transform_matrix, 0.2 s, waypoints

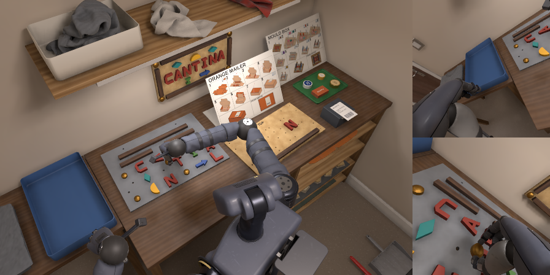R 594 -129 68, 0 0 -100, 95 -30 0, 12, tips 15 28 124, 15 66 126, 7 43 66, -10 40 58, -21 40 53. L 361 301 252, 0 0 -100, -100 0 0, 96, tips 15 12 123, 21 -106 124, 4 -106 125, -13 -107 122, -28 -104 102. Base. Camera -138 368 1246, 45 -46 -76, -74 -67 -3
right matrix: 0.297 0.955 0.001 0.594 0.955 -0.297 0.003 -0.129 0.003 0.000 -1.000 0.068; gripper: 0.012; thumb: 0.015 0.028 0.124; index: 0.015 0.066 0.126; middle: 0.007 0.043 0.066; ring: -0.010 0.040 0.058; little: -0.021 0.040 0.053
left matrix: -0.003 -1.000 -0.003 0.361 -1.000 0.003 -0.003 0.301 0.003 0.003 -1.000 0.252; gripper: 0.096; thumb: 0.015 0.012 0.123; index: 0.021 -0.106 0.124; middle: 0.004 -0.106 0.125; ring: -0.013 -0.107 0.122; little: -0.028 -0.104 0.102
base: 0.000 0.000 0.000

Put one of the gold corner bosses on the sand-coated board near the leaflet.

right matrix: 0.418 0.909 0.005 0.560 0.909 -0.418 0.003 -0.226 0.005 0.003 -1.000 0.078; gripper: 0.000; thumb: 0.016 0.041 0.121; index: 0.017 0.054 0.122; middle: 0.007 0.044 0.063; ring: -0.010 0.041 0.057; little: -0.021 0.041 0.051
left matrix: 0.000 -1.000 0.000 0.360 -1.000 0.000 -0.001 0.299 0.001 0.000 -1.000 0.253
base: 0.000 0.000 -0.001
